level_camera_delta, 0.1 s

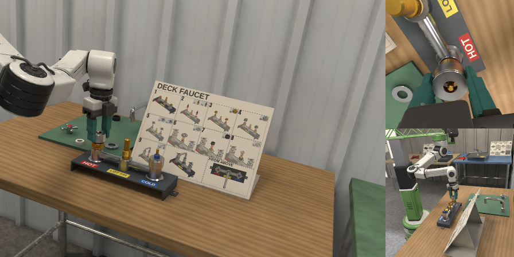R -227 485 1114, 0 100 0, -61 0 -79, 44. Base. Camera 606, 5 35 93, 99 -14 0

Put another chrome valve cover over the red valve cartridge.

R500504500500500500490 B500500500
